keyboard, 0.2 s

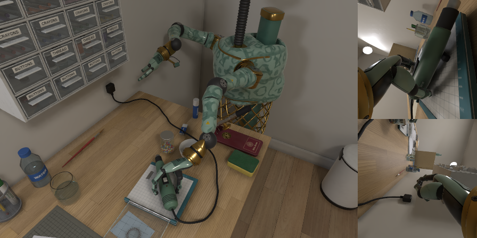R -165 509 916, -78 63 0, -19 -24 -95, 0, tips 28 66 79, 24 92 102, 4 34 53. L -40 630 409, -22 82 -54, 89 39 23, 60, tips 13 -2 104, 17 -75 106, 3 -74 105. Camera 1421, 0 64 77, 100 0 0

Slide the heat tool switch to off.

L> r1 w1 x1 thumb 0 -2 0
